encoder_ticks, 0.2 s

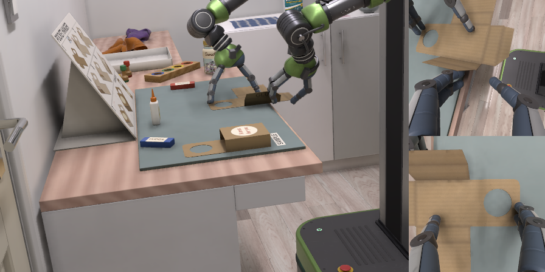R joints -20 19 47 25 -101 5, 434 8 24, -1 34 -94, 100 9 2, 126, tips 0 -76 146, 12 74 146, -12 75 146. L joints -1 -20 91 26 -93 -7, 309 113 29, 34 -42 -84, -94 -17 -30, 44, tips 0 31 145, 12 -30 146, -12 -31 147. Torso joints 808. Base. Camera 682 1694 489, -8 -94 -32, -99 12 -10
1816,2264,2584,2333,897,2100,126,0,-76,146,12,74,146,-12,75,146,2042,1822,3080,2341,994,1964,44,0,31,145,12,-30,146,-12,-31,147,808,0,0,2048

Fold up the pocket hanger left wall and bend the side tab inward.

1814,2263,2577,2330,912,2096,119,0,-70,148,12,74,147,-12,72,147,1908,1853,3118,2285,932,2143,45,0,31,145,12,-31,146,-12,-31,146,808,0,0,2048
